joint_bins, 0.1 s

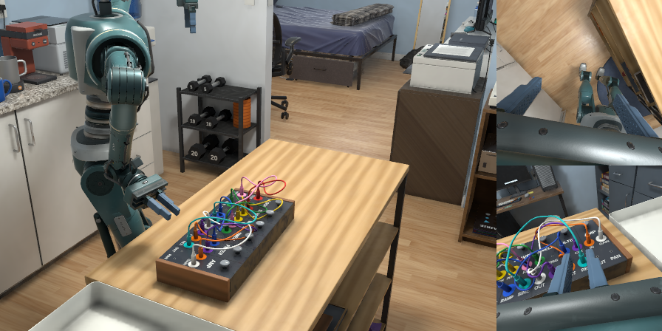R joints -10 97 -87 128 141 99 -14, 140 -554 936, 58 -74 -34, -79 -62 0, 22. L joints -21 125 52 116 -49 96 -129, 331 252 1266, 0 0 -100, 0 -100 0, 110. Torso joints 481. Base. Camera 17 -1799 1621, 23 88 -41, 97 -25 1

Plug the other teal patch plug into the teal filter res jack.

128 129 128 129 128 128 128 50 128 128 128 128 128 128 128 255 128 128 128 128
